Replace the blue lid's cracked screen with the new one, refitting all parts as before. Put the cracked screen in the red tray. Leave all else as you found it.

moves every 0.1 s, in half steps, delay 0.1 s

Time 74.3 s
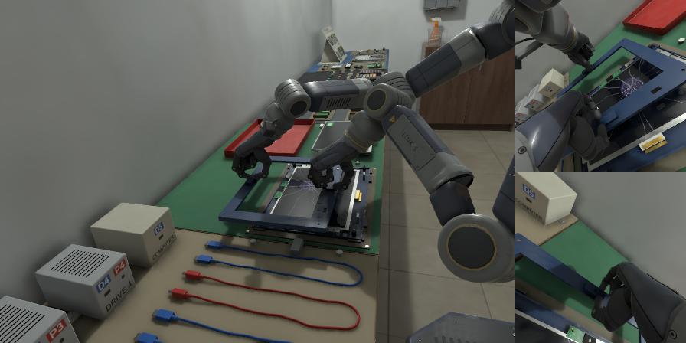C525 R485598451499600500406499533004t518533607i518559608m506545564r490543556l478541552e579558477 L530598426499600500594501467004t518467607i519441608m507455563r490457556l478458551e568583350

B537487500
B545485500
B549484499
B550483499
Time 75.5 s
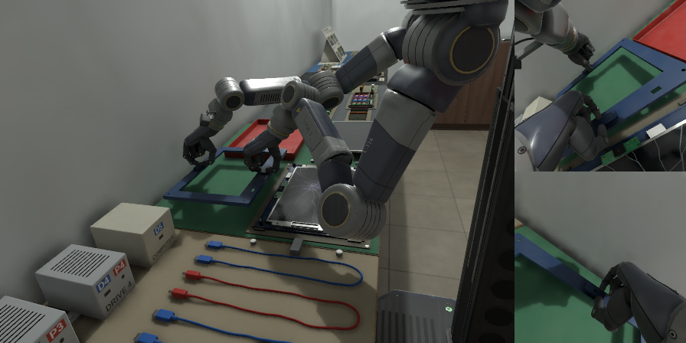C525 R447599480500600500406500533004t518533607i518559608m506545564r490543556l478541552e544558505 L493599456500600500594500466004t518467607i519441608m507455563r490457556l478458551e533583378

hold
hold
hold
hold
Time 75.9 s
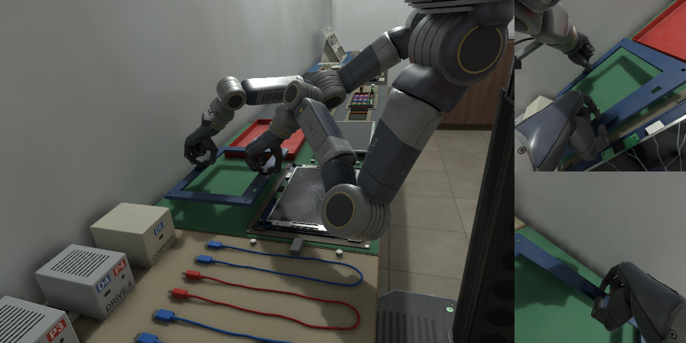C525 R448599480500600500406500533004t518533607i518559608m506545564r490543556l478541552e545558504 L493599455500600500594500466004t518467607i519441608m507455563r490457556l478458551e533583378

hold
hold
hold
L502498500
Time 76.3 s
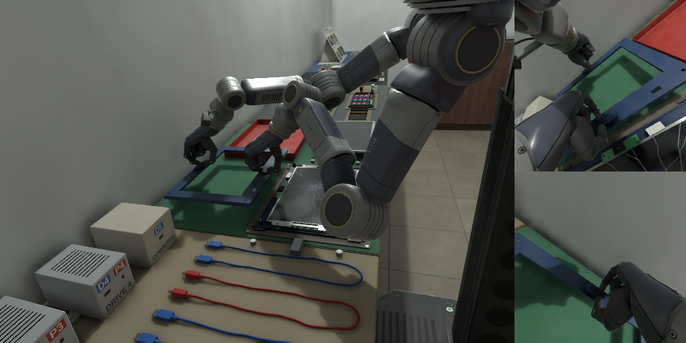C525 R448599480500600500406500533004t518533607i518559608m506545564r490543556l478541552e545558505 L493598455500600500594500466004t518467607i519441608m507455563r490457556l478458551e533583378

hold
hold
hold
hold
R489508502502500500500 L489508502502500500500
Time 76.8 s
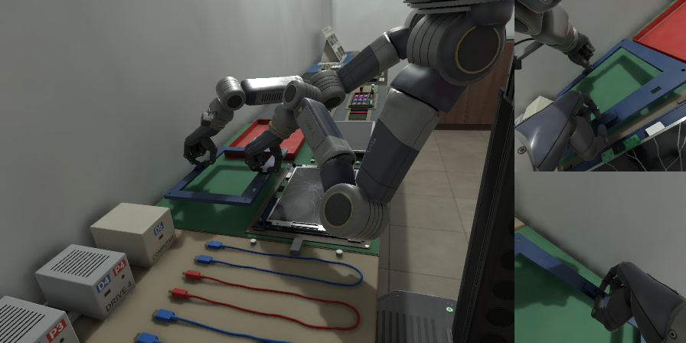C525 R448599480500600500406500533004t518533607i518559608m506545564r490543556l478541552e545558505 L493598455500600500594500466004t518467607i519441608m507455563r490457556l478458551e533583378

R479518504 L479520504
R483524503502500500500 L481528503502500500500
R493528503 L491530502
R500530500 L500530500
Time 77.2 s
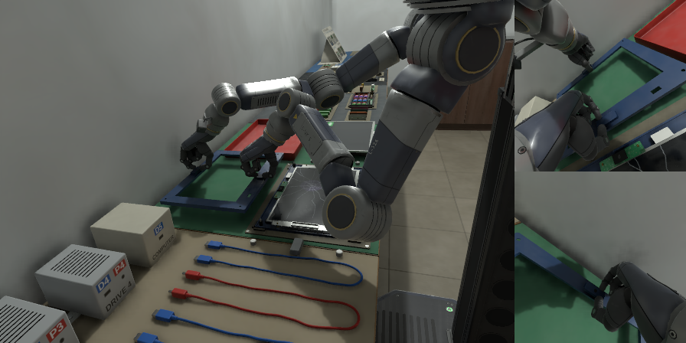C525 R444604480500600502406499533004t518533607i518559608m506545564r490543556l478541552e543557501 L489604456500600501594500466004t518467607i519441608m507455563r490457556l478458551e535584377

R502528500 L502528500
R504520501 L504522501
R502512500 L502512500
R502508500 L502508498
